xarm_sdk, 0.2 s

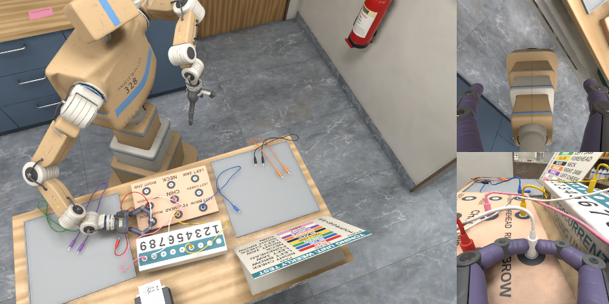R 314 -490 41, 91 36 -20, 37 -93 2, 6, tips 0 -12 129, 0 10 130. L 347 -18 188, 0 0 -100, 0 -100 0, 126, tips 0 75 146, 0 -74 147. Base. Camera 655 -784 1310, -10 47 -88, 96 26 3
right.set_servo_cartesian([313.7, -490.4, 41.4, 174.4, -78.4, 27.1])
right.set_gripper_position(38)
right.move_thumb(0.0, -12.2, 129.2)
right.move_index(0.0, 10.0, 129.9)
left.set_servo_cartesian([346.8, -18.1, 187.7, -180.0, 0.0, 0.0])
left.set_gripper_position(850)
left.move_thumb(0.0, 74.6, 146.0)
left.move_index(0.0, -74.0, 146.6)
base.move(0.0, 0.0, 0.0)

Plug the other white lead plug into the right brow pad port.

right.set_servo_cartesian([314.2, -490.1, 41.4, 174.5, -78.4, 27.2])
right.set_gripper_position(81)
right.move_thumb(0.0, -16.2, 129.2)
right.move_index(0.0, 13.7, 129.9)
left.set_servo_cartesian([346.6, -18.0, 187.5, -180.0, 0.1, 0.0])
base.move(0.3, -0.1, 0.0)
